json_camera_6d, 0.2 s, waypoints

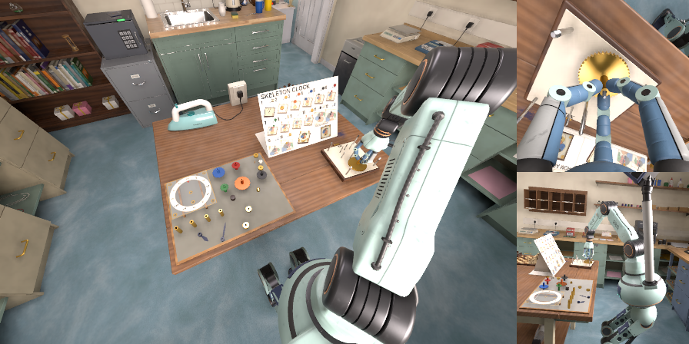R 466 -61 774, 1 58 82, -90 36 -25, 8, tips 0 -9 146, 10 7 146, -11 8 147. Base. Head -24 55. Camera 679, 0 -57 -82
{"arm": {"position": [0.466, -0.061, 0.774], "rotation": [0.437, 0.733, -0.520, -0.899, 0.361, -0.247], "gripper": 0.008, "thumb": [0.000, -0.009, 0.146], "index": [0.010, 0.007, 0.146], "middle": [-0.011, 0.008, 0.147]}, "base": [0.000, 0.000, 0.000], "head": [-0.420, 0.960]}

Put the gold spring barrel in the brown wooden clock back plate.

{"arm": {"position": [0.465, -0.057, 0.779], "rotation": [0.437, 0.734, -0.520, -0.899, 0.361, -0.247], "gripper": 0.000, "thumb": [0.000, -0.001, 0.142], "index": [-0.002, 0.002, 0.140], "middle": [0.001, 0.003, 0.141]}, "base": [0.000, 0.000, 0.000], "head": [-0.418, 0.958]}
